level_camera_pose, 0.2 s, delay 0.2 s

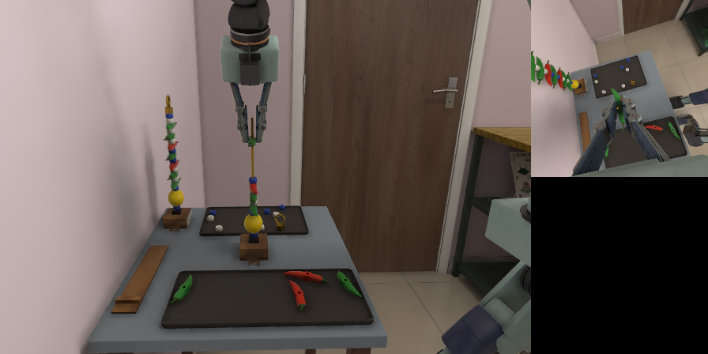R -27 138 731, -1 91 42, 100 0 2, 14. Camera 1170, 0 30 95, 100 0 0
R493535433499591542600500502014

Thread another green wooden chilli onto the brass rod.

R493551433499591542600500502009
